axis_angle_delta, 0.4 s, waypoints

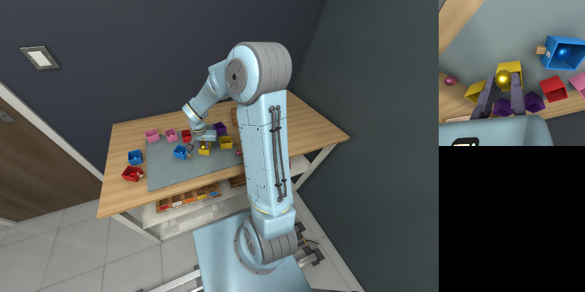R 493 94 95, -1 0 -100, 39 92 0, 27. Base. Camera 14 160 625, 63 -21 -75, -32 -95 0

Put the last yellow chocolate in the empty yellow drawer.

position: 3.9 -12.8 -0.7; rotation: -0.01 -0.01 1.00 12.1; gripper: 2.3
